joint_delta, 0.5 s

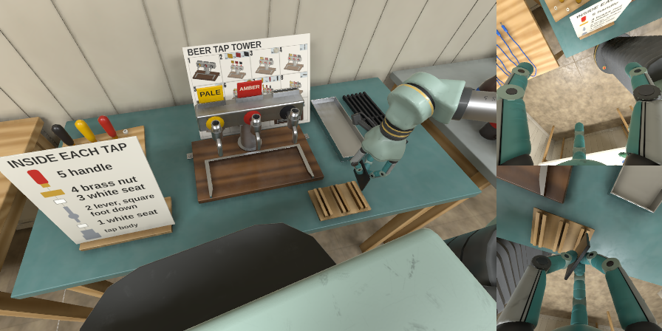R joints 96 88 -114 122 -126 88 -62, 320 -450 123, 0 1 -100, -31 -95 -1, 1, tips 0 -12 146, 5 4 146, -6 4 145. L joints -12 133 40 91 -96 135 -112, 363 366 563, 0 0 -100, 0 -100 0, 142, tips 0 82 147, 71 -41 147, -71 -41 147. Torso joints 385. Base. Head -21 54. Camera 91 -27 650, 55 -21 -81, -35 -94 0

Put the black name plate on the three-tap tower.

R598345571391563663783509t500517490i481487485m519488486 L501500500500500501499500 B500500500 E500500
